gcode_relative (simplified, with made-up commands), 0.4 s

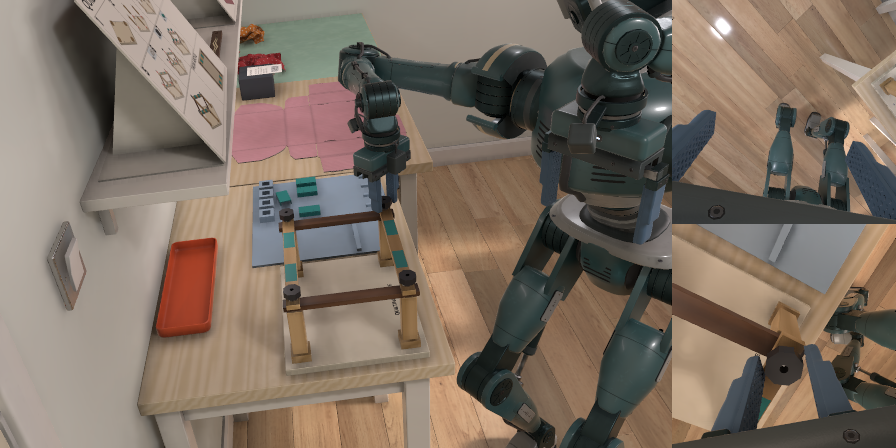R 333 -272 162, 0 0 -100, -100 -10 0, 35. L 450 214 398, 0 0 -100, 0 -100 0, 110. Base. Camera 1086 547 840, -51 -66 -55, -76 65 -8

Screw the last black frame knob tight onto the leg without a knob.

T1 G91 G1 X0.1 Y0.0 Z-0.1 A0.1 B0.0 C47.6 S34.8
